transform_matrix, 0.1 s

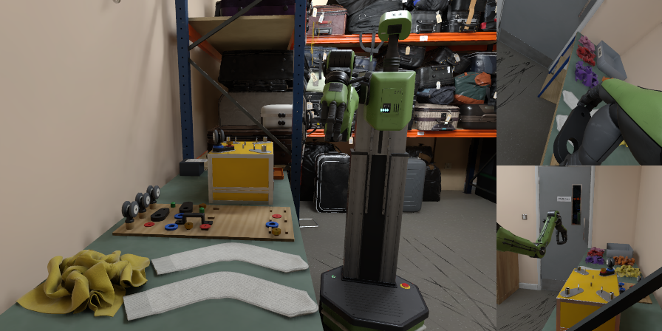R 680 -232 305, -1 -10 -99, 100 -6 -1, 89, tips 15 -3 124, 24 100 125, 6 101 125, -10 43 56. Base. Camera 1540 -244 391, -95 -25 -20, -25 97 0
matrix: 0.060 0.998 -0.012 0.680 0.993 -0.060 -0.099 -0.232 -0.100 -0.006 -0.995 0.305; gripper: 0.089; thumb: 0.015 -0.003 0.124; index: 0.024 0.100 0.125; middle: 0.006 0.101 0.125; ring: -0.010 0.043 0.056
base: 0.000 0.000 0.000

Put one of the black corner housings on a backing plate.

matrix: 0.061 0.998 -0.010 0.678 0.993 -0.062 -0.101 -0.233 -0.101 -0.004 -0.995 0.307; gripper: 0.074; thumb: 0.016 0.030 0.124; index: 0.021 0.081 0.127; middle: 0.008 0.085 0.125
base: -0.056 0.000 0.000
